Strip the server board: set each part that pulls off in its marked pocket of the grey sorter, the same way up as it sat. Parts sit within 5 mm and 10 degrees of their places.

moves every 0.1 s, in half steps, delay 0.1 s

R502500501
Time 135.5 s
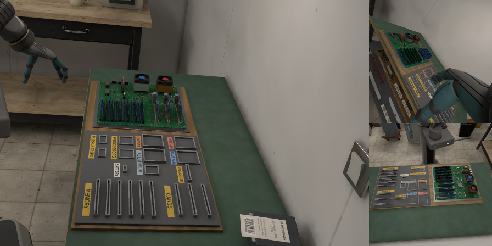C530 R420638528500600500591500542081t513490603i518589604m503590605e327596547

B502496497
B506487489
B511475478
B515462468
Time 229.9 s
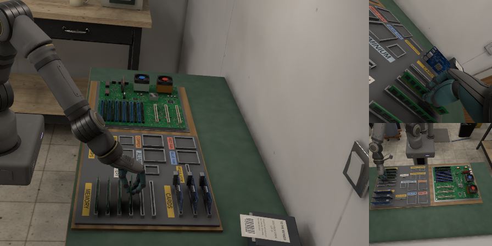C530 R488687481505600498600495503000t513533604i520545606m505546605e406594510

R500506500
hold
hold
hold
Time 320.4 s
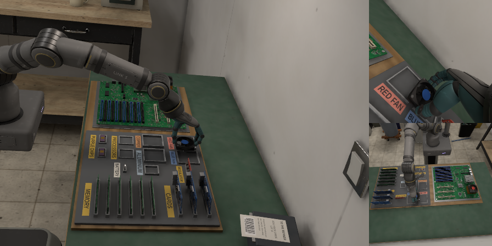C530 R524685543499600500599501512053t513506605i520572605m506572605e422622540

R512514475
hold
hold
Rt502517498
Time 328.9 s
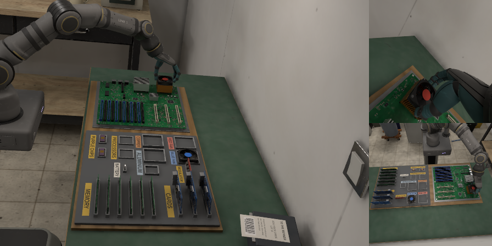C530 R504680647500600500599500512056t513505605i520573606m505573605e419614592

Ri499492500
R501494498t501516499i499491500m500491499
R501490498m500490498
R501484498
R501478498t501517498
R499474497
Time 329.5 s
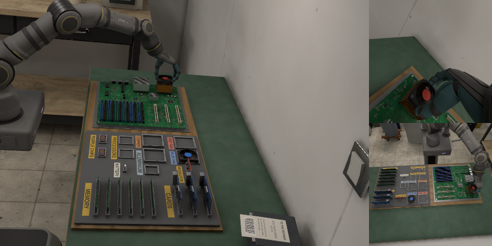C530 R504679647500600500599500512053t513506605i520572606m506571605e419614592

R499472497
R499476497
hold
R501494498
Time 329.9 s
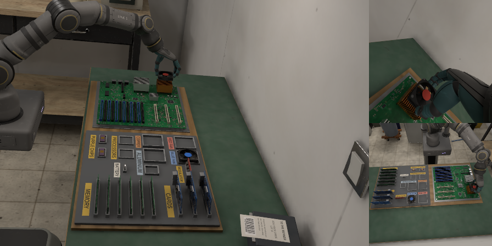C530 R503675647500600500599500512053t513506605i520572606m506571605e418613591

hold
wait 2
R505502478e505496485
R509504457
R519508426
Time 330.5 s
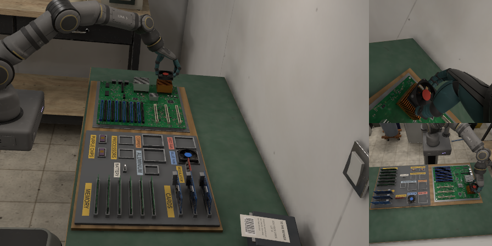C530 R504675646500600500599500512053t513506605i520572606m506571605e418613591

R524510405
R528512385
R530514373
R532514365
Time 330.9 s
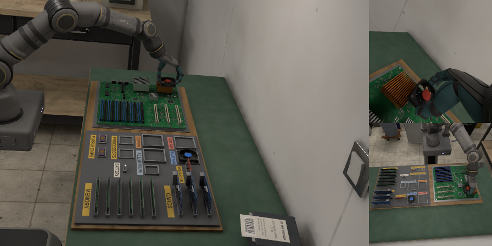C530 R507676633500600500599500512053t513506605i520572606m506571605e418610583

R533516364
R535516364
R534516366499502502500
R533516364
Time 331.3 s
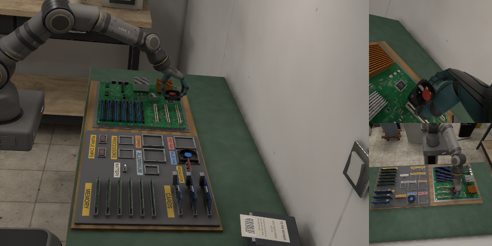C530 R512679611500600500599500513053t513506605i520572606m506571605e419607573

R532516365
R532516365e513518426
R534516366t500517499i500492499m499491499
R535516364
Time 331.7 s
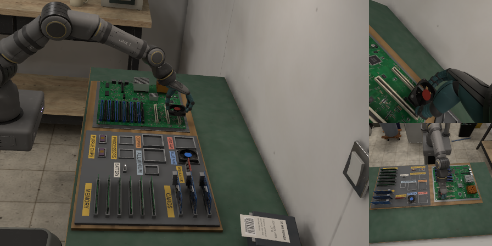C530 R517682589499600500599501512053t513506605i520572606m506571605e420609563

R532516367501500498500
R527516381
R524516398
R518518424
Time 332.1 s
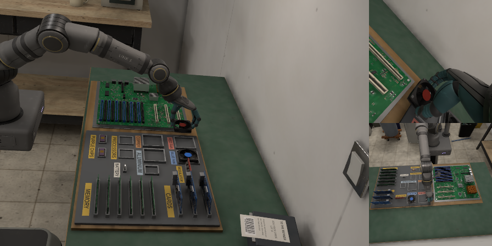C530 R522685567500600500599500512053t512506605i520571605m505571605e422614551

R514518450
R507514473
hold
hold
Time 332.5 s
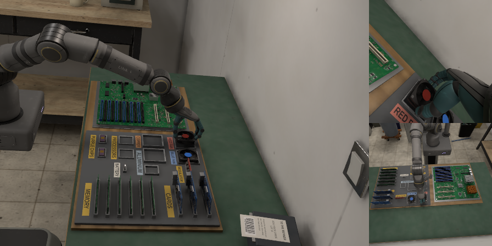C530 R525688557500600500599500512053t512506605i520571605m505571605e424619546

hold
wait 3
R499498502
hold
hold
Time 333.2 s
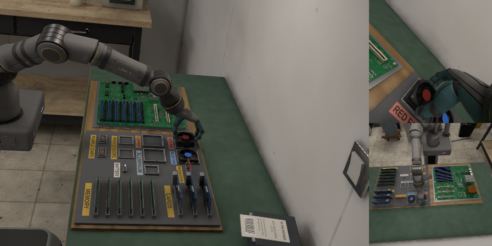C530 R525688557500600500599500512053t512506605i520571605m505571605e424619546

hold
R501502503
R501506503497498501500
R501510503
R500510500
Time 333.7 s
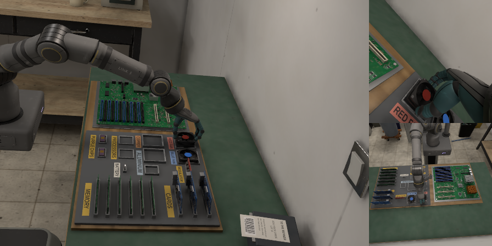C530 R525688557500600500599500512053t512506605i520571605m505571605e424619546

R500510500
R500508500
R500508500
R500506500t500513499i500495500m500494499
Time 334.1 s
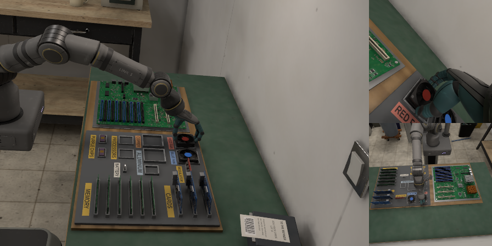C530 R525690557500600499599501513053t512506605i520571605m505571605e425620546

Rt500504500i500498500m500498500
R500502500t500499500i500501500m500501500
Rt500499500i500501500m500501500
Rt500499500i500502500m500502500
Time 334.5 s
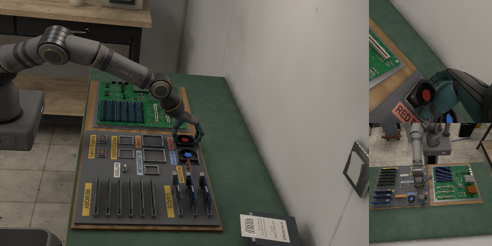C530 R525691557500600499599501513055t512504604i520572605m505572605e425620546

Rt500498500i500503500m500503500
Rt500495500i500506500m500507500
Rt500495500i500506500
Rt500497500
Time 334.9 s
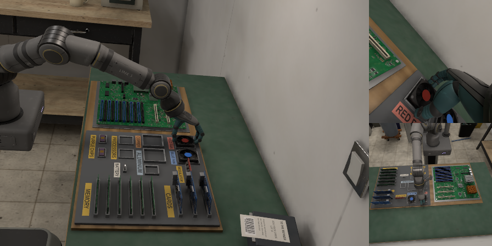C530 R525691557500600499599501513062t512502605i520575605m505575605e425620547

hold
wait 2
R496482505
R492468518
R479464546
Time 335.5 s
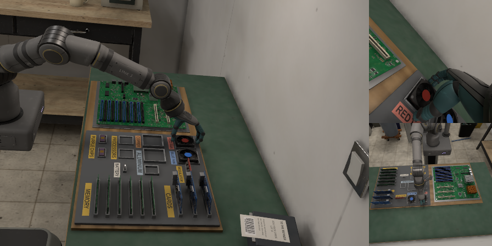C530 R525691557500600499599501513069t512499604i520580605m505579605e425620547

R466472573t500503500i500497500m500497500
R456482599t500508500i500492500m500491500
R448488611t500512500i500489500m500489500
R445492619t500504500i500498500m500498500
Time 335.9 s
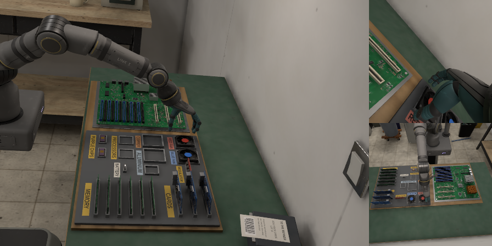C530 R520686567500600499599500513063t512501605i520576605m505576605e422613551

R445494621502500501500i500499500m500499500
R445494621t500503500i500497500m500497500
R445494621t501505500i500496500m500496500e474472561
R445492621t500501500i500498500m500498500e474478561
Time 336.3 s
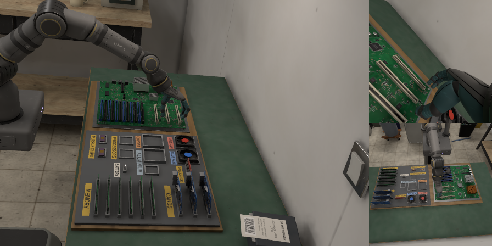C530 R512685587500600499599500512052t512507605i520571605m505571605e417606562

R444492623t500501500i500499500m500499500e475482559
R444492623t500507499i500496499m500496499e477486560
R445494619t500502500i500499500m500499500e479490558
R452496606t500505500i500497500m500497500e482496551
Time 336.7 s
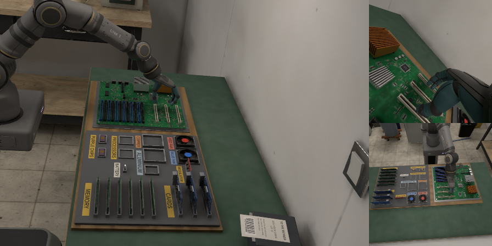C530 R503683608500600499599500513045t513511604i520568605m505568605e413602572

R458500592t500498500i500501500m500501500e486500544
R470504568i500501500e492504533
R479510546e497504524
R488510524502502501500e500504513
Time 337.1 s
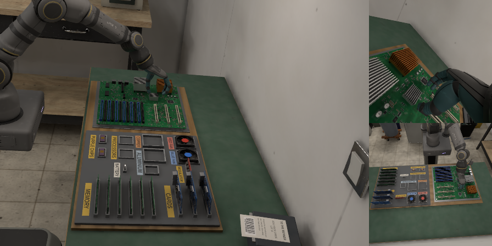C530 R496683624500600499599500512042t513512604i520567605m505567605e411602580

hold
R499502502
hold
hold
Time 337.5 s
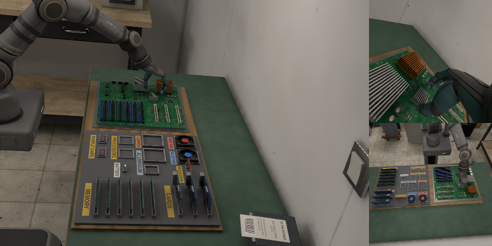C530 R494685627500600500599500512044t513511604i520568605m505567605e411602582

hold
hold
hold
R501500496
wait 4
R500508500
R500518500t500502500i500498500m500498500
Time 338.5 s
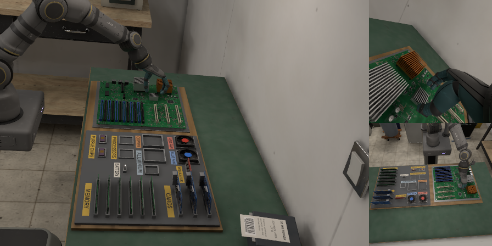C530 R495685627500600500599500512044t513511604i520568605m505567605e411603582

R500524500t500505500
R501524498t500501500
R501516498t500505500i500498500m500498500
Rt500499500i500499500m500500501
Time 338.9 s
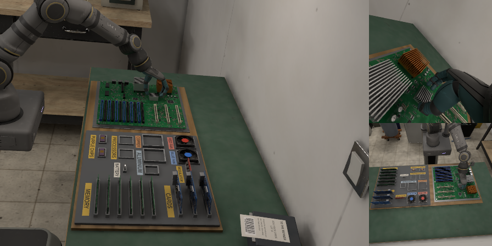C530 R495688627499600500599501512040t513514604i520566605m505566605e412604583

hold
Rt500502500i500498500m500498500
Rt500504500i500495500m500495500
Rm500494500
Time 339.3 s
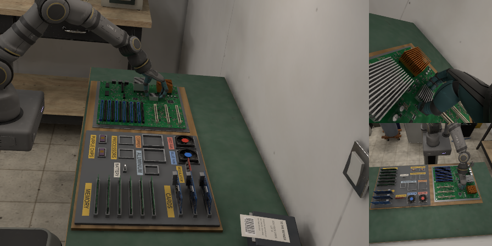C530 R495689627499600500599501512037t513515604i520564605m505564605e412604583

Rt500504500i500495500m500495500
Rt500504500i500495500m500495500
Rt500499500i500501500m500499499
Rt500505499i500498500m500497499
Rt501512498i499495499m500494498
Rt501517496i499492498m500492497
R500496500t501515496m500492497
R500490500t501516496i499491498m500490497
R500486500
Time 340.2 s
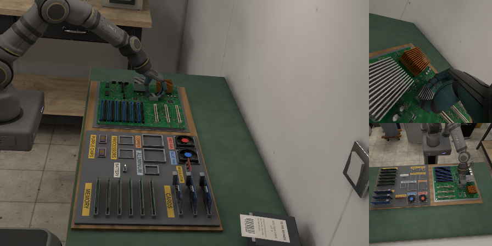C530 R495689627499600500599501512028t513520604i520559605m505559605e412604583

R501480498
R499470497
R499470497
R501476498
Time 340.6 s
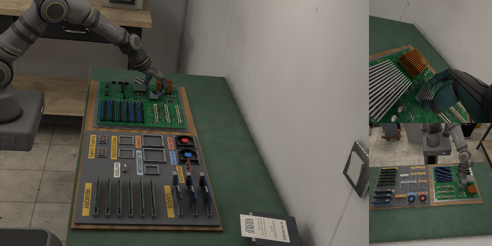C530 R495687627500600500599500512027t513519604i520559605m505559605e411603583

R501486498
hold
hold
hold
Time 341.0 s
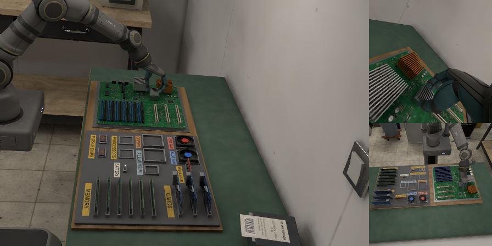C530 R495684627500600500599500512027t513519604i520559605m505559605e411602582

R501500477
R504500453
R507500418
R509500394
R509500373
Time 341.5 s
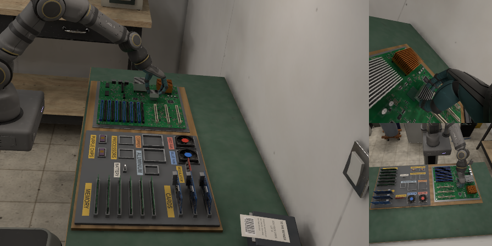C530 R495684621500600500599500512027t513519604i520559605m505559605e410601579

R509500360
R509500352
R510502350
R510500350
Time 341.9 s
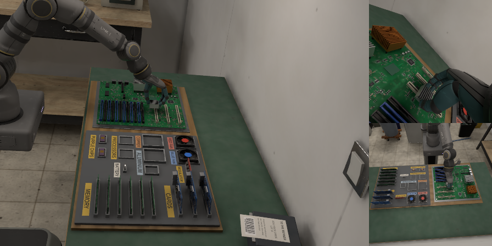C530 R496684600500600500599500512027t513519604i520559605m505559605e407598570

R510500350
R510502350
R510502350e492514407
R510502350
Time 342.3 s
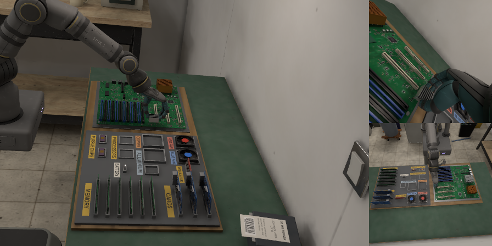C530 R497684575499600500599501512027t513519604i520559605m505559605e405598557

R510502350
R510502348
R510502350
R510502350
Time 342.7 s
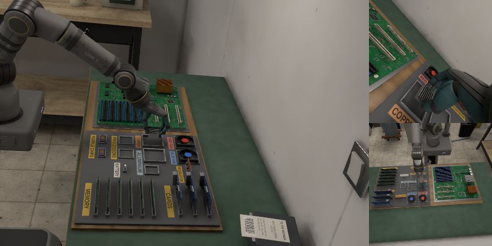C530 R499685551499600500599501512027t513519604i520559605m505559605e404602542

R509502354
R509504366
R507506387
R506510416499500497500
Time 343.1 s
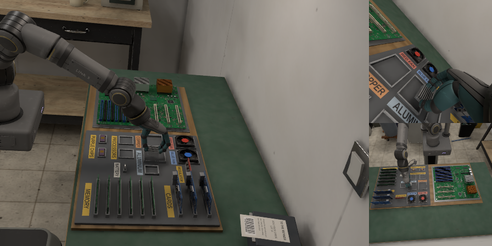C530 R500685527499600500599501512027t513519604i520559605m505559605e402609529

R503514444
R501512469
hold
R501502496
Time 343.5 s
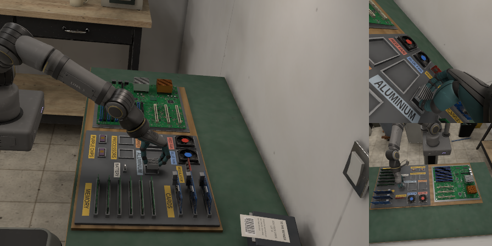C530 R500687515500600500599500512027t513519604i520559605m505559605e402614524

Rt502517495m499492497
R500500500
hold
hold
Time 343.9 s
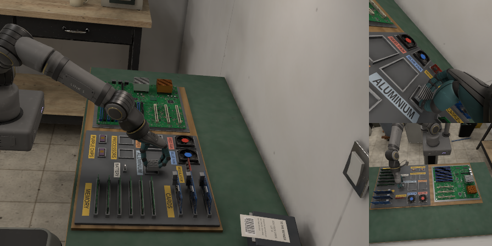C530 R500688515500600500599500512027t513519604i520559605m505559605e402615524

hold
R499500502
hold
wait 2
R500502500502498501500
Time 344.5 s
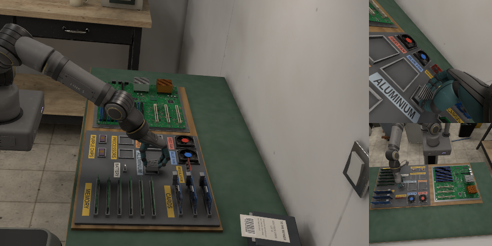C530 R500688515500600500599500512027t513519604i520559605m504559605e402614524

R500504500502496501500
R500508500
R500510500
R499510502500498500500
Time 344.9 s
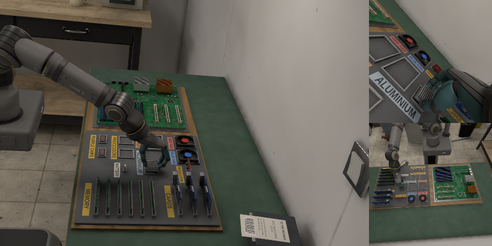C530 R500689515500600501599500513027t513519604i520559605m504559605e402615523

R499510502
R500510500
R500508500t500512498i500494499m500494499
R500506500t500504500i500498500m500498500
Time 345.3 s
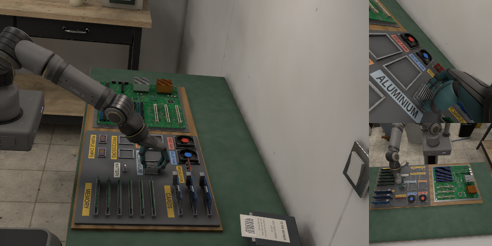C530 R500690515500600501599500514027t513519604i520559605m504559605e403616523

Rt500499500i500501500m500501500
Rt500499500
Rt500499500i500502500m500502500
Rt500499500i500503500m500503500
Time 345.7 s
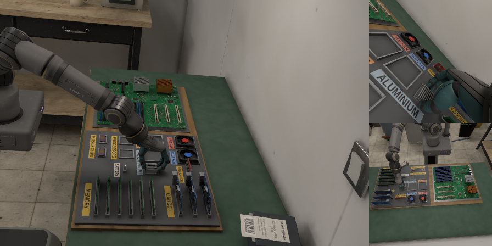C530 R500691515500600501599500514031t513517605i520560605m504560605e403616522

Rt500495500i500507500m500507500
R502500501t500494500m500509500
Rt500496500m501509500
Ri500501500m501503500
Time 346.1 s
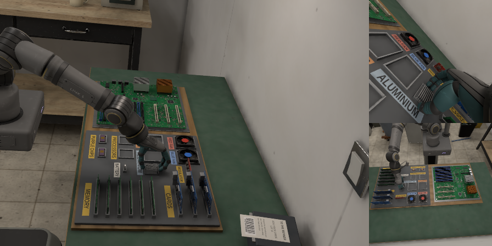C530 R500691515500600501599500514042t513512605i520566605m505566605e403616522

Rm501499500
Rm500498500
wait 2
R500480506
R498464518
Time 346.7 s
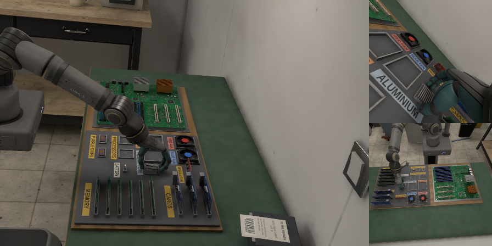C530 R500691515500600501599500514043t513511605i520566605m505567605e403616523

R493458550
R485468586t500497500i500503500m500503500
R482478616t500492500i500509500m500508500
R479486634500502500500t500487500i500514500m500513500
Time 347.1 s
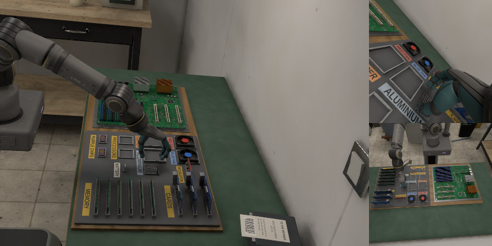C530 R499685524500600500599500514046t513510605i520568605m505568605e401611526

R478490642i500511500e492446571
R476490643
R477490644
R477490644
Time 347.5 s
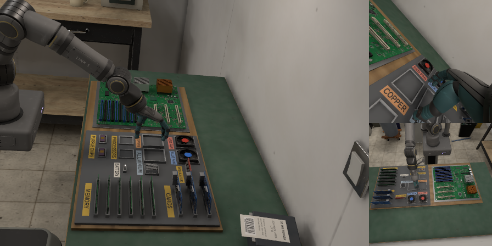C530 R496683547500600500599499513069t513499605i520580606m505580605e400602538

R477492644
R477492646
R475490645
R477490644
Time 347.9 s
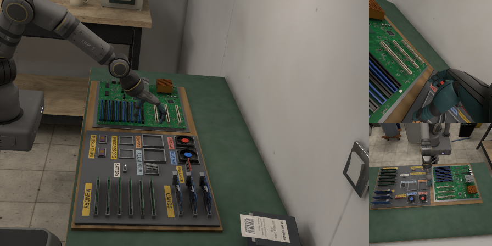C530 R492682571500600500599500513070t513498605i520580606m505580605e400596552

R477490644
R477490644
R477490644500502500500
R477490644
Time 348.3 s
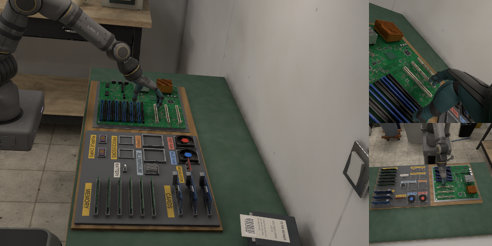C530 R489680594500600500599500513070t513498605i520580606m505580605e399594565

R477490644e512510548
R476490643
R477490644500500500500
R476490641
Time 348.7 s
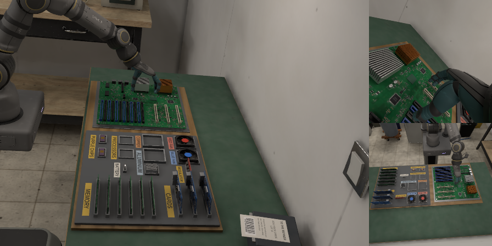C530 R485679618500600500599500512070t513498605i520580606m505580605e401595574

R478492629
R482496610
R487504580
R491510554
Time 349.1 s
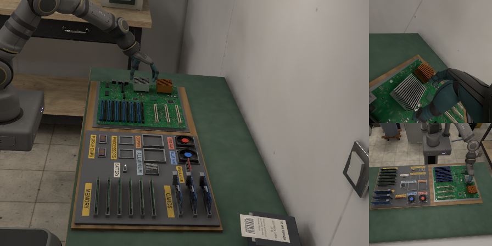C530 R482678639500600500599500512070t513498605i520580606m505580605e405598582

R495508528
R498506512
hold
hold
